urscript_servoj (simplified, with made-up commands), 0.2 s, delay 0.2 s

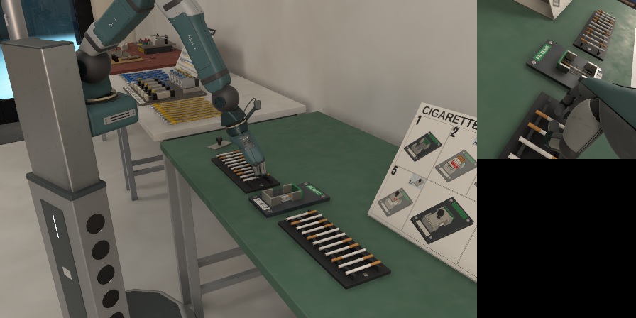R joints 71 42 114 4 53, 256 -466 40, 43 22 -87, -39 -83 -40, 4, tips 18 33 106, 18 61 108, 6 44 74. Torso joints 744. Base. Camera -686 -1253 590, 68 62 -38, 66 -75 -6
servoj([1.2449, 0.7372, 1.9904, 0.0682, 0.9226])
rq_move(244)
set_thumb([0.018, 0.033, 0.106])
set_index([0.018, 0.061, 0.108])
set_middle([0.006, 0.044, 0.074])
set_torso([0.744])
set_base([0.000, 0.000, 0.0000])

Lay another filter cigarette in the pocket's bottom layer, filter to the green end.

servoj([1.2455, 0.7437, 1.9871, 0.0659, 0.9221])
set_base([0.000, 0.000, 0.0001])
